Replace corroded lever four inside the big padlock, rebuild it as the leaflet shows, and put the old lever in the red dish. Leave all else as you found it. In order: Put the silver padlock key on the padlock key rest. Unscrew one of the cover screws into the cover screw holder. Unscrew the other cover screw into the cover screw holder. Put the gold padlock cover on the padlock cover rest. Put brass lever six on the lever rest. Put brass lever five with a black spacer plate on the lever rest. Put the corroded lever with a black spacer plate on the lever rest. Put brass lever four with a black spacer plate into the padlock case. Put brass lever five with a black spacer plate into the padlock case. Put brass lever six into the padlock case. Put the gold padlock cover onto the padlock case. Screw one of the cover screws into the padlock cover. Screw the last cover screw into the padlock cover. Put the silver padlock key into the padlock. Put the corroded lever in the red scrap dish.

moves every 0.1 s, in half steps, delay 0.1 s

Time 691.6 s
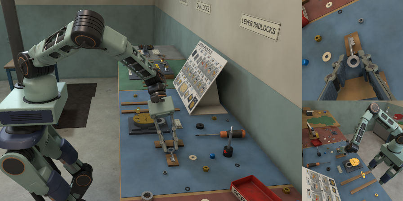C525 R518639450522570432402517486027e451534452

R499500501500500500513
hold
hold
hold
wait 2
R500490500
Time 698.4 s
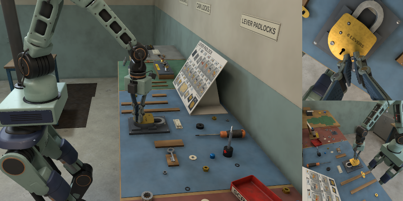C525 R487631489500600500598500479008e426499474

R499504499500394500500
R500504497500396500500
R500504497500396500500e499518456
R500504497500396500500
R501504499500396500500e501522455
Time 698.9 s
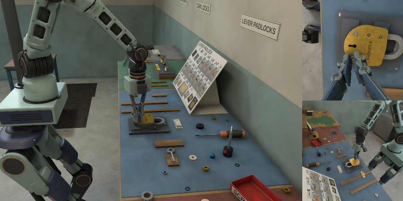C525 R487631489500600501578500562008e426503464

R501504499500394500500
R501504499500396500500e501526455
R501504499500396500500
R501504499500396500500e502532453
R501504499500396500500
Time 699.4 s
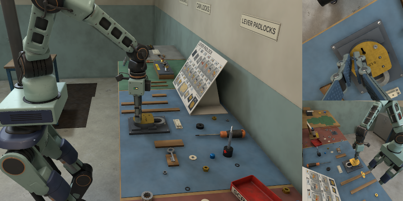C525 R487631489500600500491500600008e426510452

R501504499500394500500e501536455
R500504500500394500500
R500504500500396500500e503540458
R500504500500396500500
R500504500500396500500e502540462
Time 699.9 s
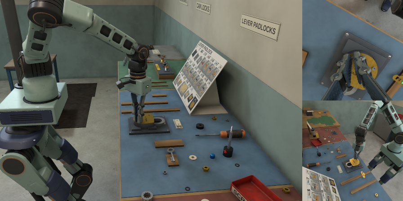C525 R487631489500600500412500547008e426519441

R500504500500396500500
R500504500500396500500e503542466
R500504500500396500500
R500504500500394500500
R500504500500394500500e503542472
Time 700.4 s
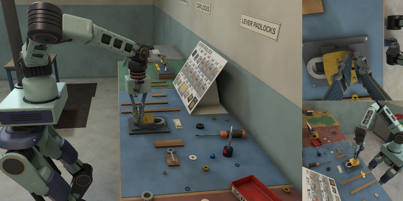C525 R487631489500600500412500453008e427529433

R500504500500396500500
R500504500500396500500e505544476
R499504499500396500500
R499504499500394500500
R499504499500396500500e503536483
